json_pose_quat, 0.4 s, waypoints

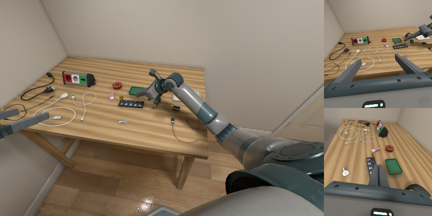R 724 -176 86, 64 50 -59, 61 -79 0, 3. L 640 257 223, 67 -55 -50, -60 -80 7, 128. Camera 126 -35 623, 61 -30 -74, -44 -90 0
{"right": {"position": [0.724, -0.176, 0.086], "rotation": [0.148, -0.843, -0.287, -0.430], "gripper": 0.003}, "left": {"position": [0.640, 0.257, 0.223], "rotation": [0.186, 0.828, -0.259, 0.462], "gripper": 0.128}}

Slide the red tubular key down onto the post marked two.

{"right": {"position": [0.757, -0.123, 0.088], "gripper": 0.000}, "left": {"position": [0.640, 0.258, 0.223]}}
